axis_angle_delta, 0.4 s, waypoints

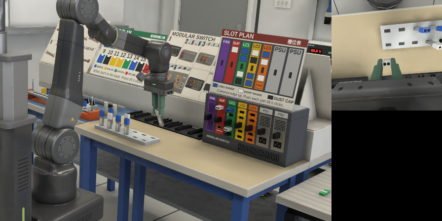R 475 -134 120, 8 -1 -100, 21 98 0, 18. Base. Camera -1108 -1046 574, 85 47 -24, 50 -86 7

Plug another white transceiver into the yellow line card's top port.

position: -1.4 -10.4 1.2; rotation: -0.22 -0.98 0.00 25.0; gripper: 0.0
base: 0.0 0.0 0.0
